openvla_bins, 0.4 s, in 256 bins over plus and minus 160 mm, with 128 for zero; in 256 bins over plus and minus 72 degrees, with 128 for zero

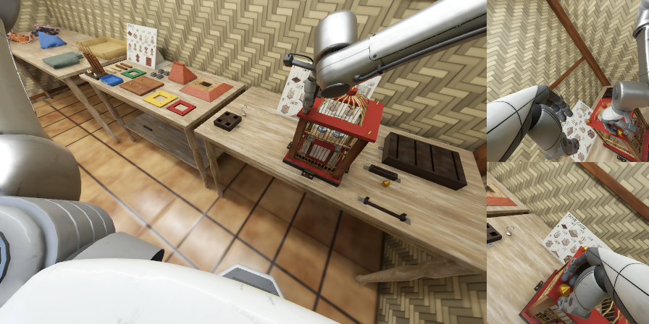R 214 -187 546, 1 64 76, 42 -70 58, 29, tips 15 28 134, 26 73 135, 6 73 135, -11 45 63. L 38 -396 335, 32 50 80, -87 49 4, 42, tips 14 -22 134, 25 -80 135, 7 -80 135, -11 -80 131. Base. Camera 585, 0 -64 -77

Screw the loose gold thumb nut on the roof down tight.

130 128 128 128 83 75 74 128 128 128 128 128 128 128 127 128 128 127 131 129 128 128 128 128 128 103 128 128 128 128 128 128 128 128 128 128 128 128 128 128 128
